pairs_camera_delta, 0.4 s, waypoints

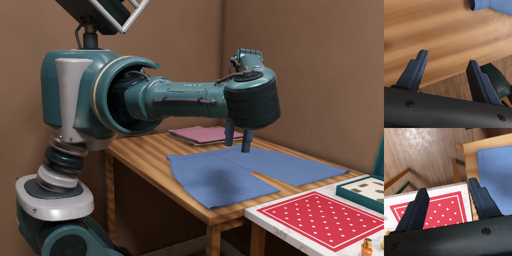R 114 42 951, -11 98 18, -56 -21 80, 55. L -189 -14 1541, 15 99 4, 7 3 -100, 55. Base. Camera 1227, 2 -97 -23

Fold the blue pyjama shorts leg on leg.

R: position x=+0 y=+0 z=+0 | L: position x=+53 y=+27 z=-23 rotation rx=+4.2 ry=+28.8 rz=+6.2
